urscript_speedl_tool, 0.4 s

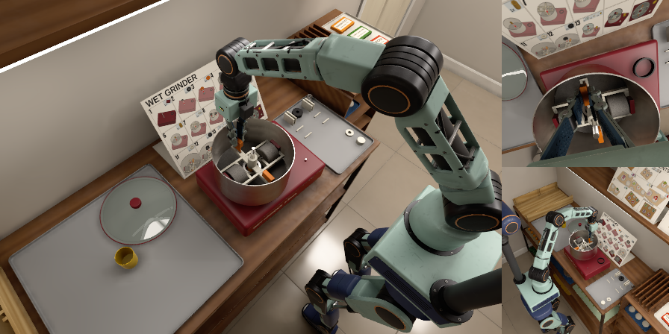R -12 715 564, 1 100 -1, 76 0 65, 13. Base. Camera 926, 3 84 54, 100 -4 0

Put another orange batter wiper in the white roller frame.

speedl(in_tool([0.000, 0.001, 0.011, 0.00, 0.00, 0.00]), a=5)
rq_move(255)
set_base([0.000, 0.000, 0.000])
